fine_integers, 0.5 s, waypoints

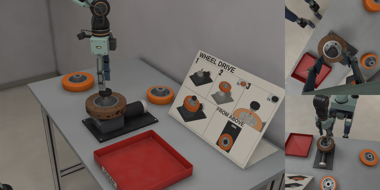R 559 -19 211, 1 0 -100, 51 86 1, 72. Base. Camera 236 -1091 779, 36 79 -49, 91 -41 0
55908,-1889,21124,8290,30192,53,7176,0,0,0

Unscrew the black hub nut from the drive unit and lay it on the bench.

55838,-1714,16743,16834,26433,134,6228,3,-1,0
